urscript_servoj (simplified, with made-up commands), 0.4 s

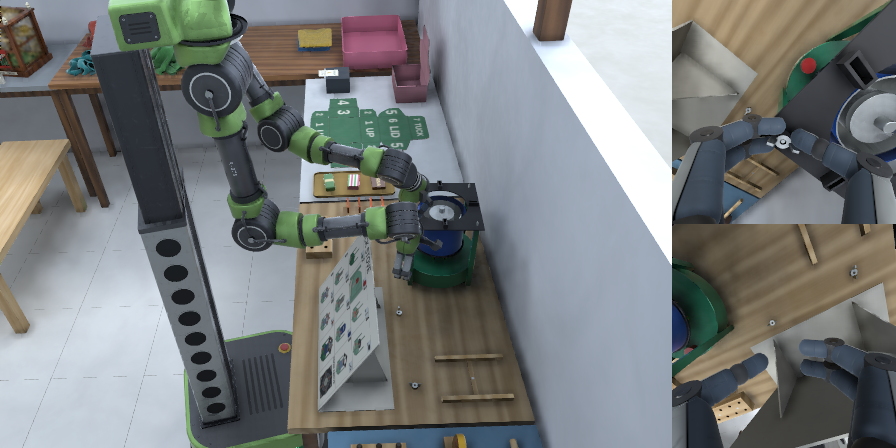R joints 20 -1 103 38 -89 109, 474 -289 229, 0 0 -100, -57 -82 0, 30, tips 0 -24 130, 12 23 131, -12 23 131. L joints -44 26 68 -37 -78 -111, 542 -130 241, 1 0 -100, 92 38 1, 10, tips 0 16 129, 12 -7 129, -12 -16 131. Torso joints 837. Base. Camera 80 -1319 1327, 15 74 -65, 97 -23 -4
right: servoj([0.3423, -0.0214, 1.7912, 0.6706, -1.5551, 1.9034])
right: rq_move(194)
right: set_thumb([0.000, -0.024, 0.130])
right: set_index([0.012, 0.023, 0.131])
right: set_middle([-0.012, 0.023, 0.131])
left: servoj([-0.7652, 0.4594, 1.1796, -0.6527, -1.3561, -1.9352])
left: rq_move(234)
left: set_thumb([0.000, 0.016, 0.129])
left: set_index([0.012, -0.007, 0.129])
left: set_middle([-0.012, -0.016, 0.131])
set_torso([0.837])
set_base([0.000, 0.000, 0.0000])

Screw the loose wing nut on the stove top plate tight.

left: servoj([-0.7686, 0.4673, 1.2305, -0.6465, -1.4259, -1.9514])
left: rq_move(185)
left: set_thumb([0.000, 0.030, 0.130])
left: set_index([0.012, -0.027, 0.131])
left: set_middle([-0.012, -0.030, 0.131])
